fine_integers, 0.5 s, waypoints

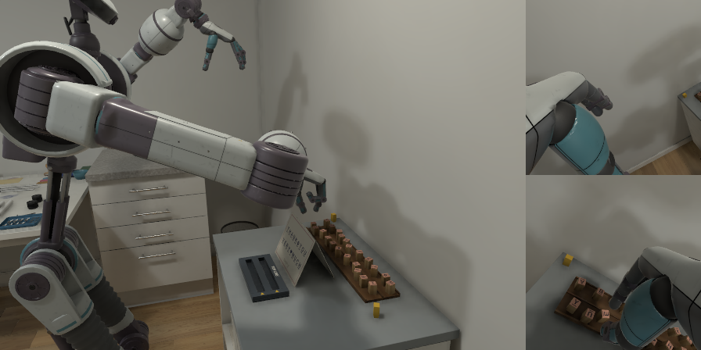R 690 59 121, 3 -1 -100, 100 -4 3, 10, tips 22 36 153, 23 80 155, 9 54 93. L 480 462 583, 0 0 -100, -100 0 0, 119, tips 21 14 152, 30 -130 154, 6 -130 154. Base. Camera 278 -1092 619, 20 93 -30, 97 -22 -3
68986,5892,12100,22485,21585,222,1024,2151,3623,15326,2326,7963,15510,875,5411,9328,48017,46238,58342,22180,-22215,32,11900,2137,1352,15193,2992,-12959,15360,575,-13010,15448,0,0,0

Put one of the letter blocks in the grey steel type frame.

69502,5851,8649,22434,21717,335,1053,2165,3617,15325,2278,7990,15537,874,5406,9333,48016,46232,58365,22178,-22216,37,11900,2137,1352,15193,2992,-12959,15360,575,-13010,15448,-7,-18,0
